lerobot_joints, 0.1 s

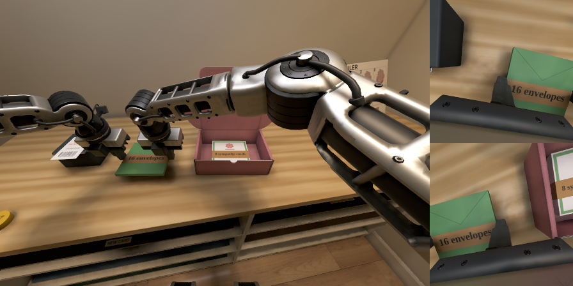R joints 103 -17 -111 63 -83 72 80, 466 148 59, 27 -1 -96, -1 -100 1, 0. L joints 112 65 -120 110 -96 67 46, 464 312 58, 27 1 -96, 1 -100 -1, 0. Torso joints 320. Base. Head 0 40. Camera 124 0 403, 76 0 -64, 0 -100 0
{"right_j1.pos": 103.0, "right_j2.pos": -17.4, "right_j3.pos": -110.6, "right_j4.pos": 63.5, "right_j5.pos": -83.1, "right_j6.pos": 71.8, "right_j7.pos": 80.4, "right_grip.pos": 0, "left_j1.pos": 112.4, "left_j2.pos": 64.6, "left_j3.pos": -120.3, "left_j4.pos": 109.7, "left_j5.pos": -95.9, "left_j6.pos": 66.8, "left_j7.pos": 45.9, "left_grip.pos": 0, "t1.pos": 320.0, "forward.pos": 0.0, "left.pos": 0.0, "turn_left.pos": 0.0, "pan.pos": 0.0, "tilt.pos": 40.2}

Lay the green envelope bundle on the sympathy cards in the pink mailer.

{"right_j1.pos": 103.2, "right_j2.pos": -17.3, "right_j3.pos": -110.1, "right_j4.pos": 63.7, "right_j5.pos": -82.9, "right_j6.pos": 71.7, "right_j7.pos": 80.3, "right_grip.pos": 0, "left_j1.pos": 112.6, "left_j2.pos": 64.5, "left_j3.pos": -119.9, "left_j4.pos": 109.8, "left_j5.pos": -95.2, "left_j6.pos": 66.9, "left_j7.pos": 45.5, "left_grip.pos": 0, "t1.pos": 319.8, "forward.pos": 0.1, "left.pos": 0.0, "turn_left.pos": 0.0, "pan.pos": 0.0, "tilt.pos": 40.2}
